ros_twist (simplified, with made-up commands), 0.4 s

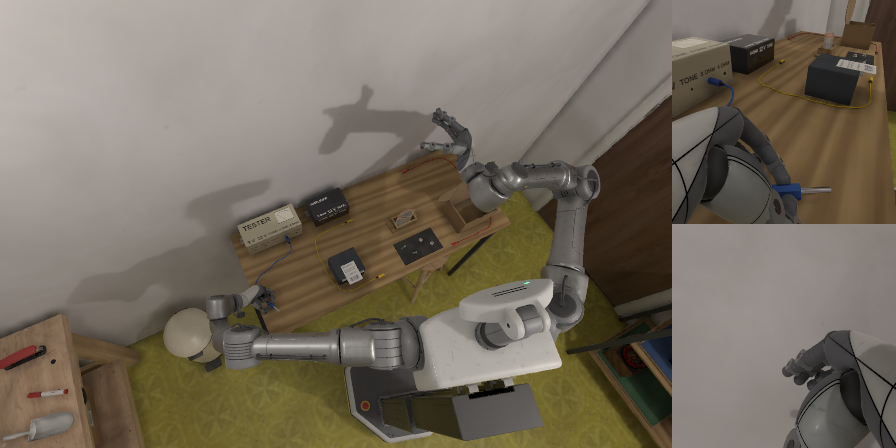R 594 22 735, 55 83 12, 83 -55 -5, 104, tips 9 -10 133, 25 112 135, 7 113 135, -11 113 131. L 351 563 46, -33 -51 -79, -85 53 1, 1, tips 17 -37 122, 20 -61 123, 7 -47 70, -11 -45 62. Base. Camera -22 416 1521, 42 -10 -90, -16 -99 4

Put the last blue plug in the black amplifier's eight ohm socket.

right_twist: {linear: {x: 0.001, y: 0.000, z: 0.000}, angular: {x: 0.00, y: 0.00, z: 0.00}}
right_gripper: {position: 0.104}
right_thumb: {thumb_x: 0.000, thumb_y: 0.000, thumb_z: 0.000}
right_index: {index_x: 0.000, index_y: 0.000, index_z: 0.000}
right_middle: {middle_x: 0.000, middle_y: 0.000, middle_z: 0.000}
right_ring: {ring_x: 0.000, ring_y: 0.000, ring_z: 0.000}
left_twist: {linear: {x: 0.114, y: -0.114, z: 0.015}, angular: {x: 0.00, y: 0.09, z: 1.00}}
left_gripper: {position: 0.000}
left_thumb: {thumb_x: 0.002, thumb_y: -0.025, thumb_z: -0.012}
left_index: {index_x: 0.003, index_y: 0.022, index_z: -0.016}
left_middle: {middle_x: 0.000, middle_y: -0.003, middle_z: -0.003}
left_ring: {ring_x: 0.000, ring_y: -0.005, ring_z: -0.002}
cmd_vel: {linear: {x: 0.000, y: 0.000}, angular: {z: 0.000}}
